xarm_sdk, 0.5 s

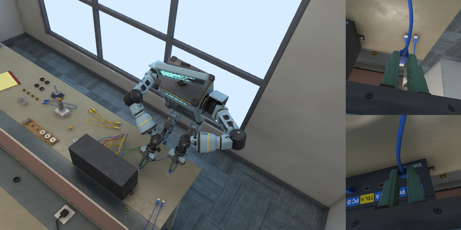R 590 44 69, 63 -6 -78, 9 100 -1, 13. L 558 248 184, 50 0 -87, 1 100 0, 13. Base. Camera 1348 581 1568, -62 -31 -72, -55 82 12
right.set_servo_cartesian([590.3, 43.9, 69.1, -179.4, 39.0, 175.5])
right.set_gripper_position(98)
left.set_servo_cartesian([557.8, 247.6, 184.4, -179.9, 29.8, 179.6])
left.set_gripper_position(98)
base.move(0.0, 0.0, 0.0)

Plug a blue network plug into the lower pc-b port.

right.set_servo_cartesian([616.6, 45.1, 55.4, -179.8, 46.0, 180.7])
right.set_gripper_position(0)
left.set_servo_cartesian([557.7, 247.3, 184.5, -180.0, 29.9, 179.5])
left.set_gripper_position(0)
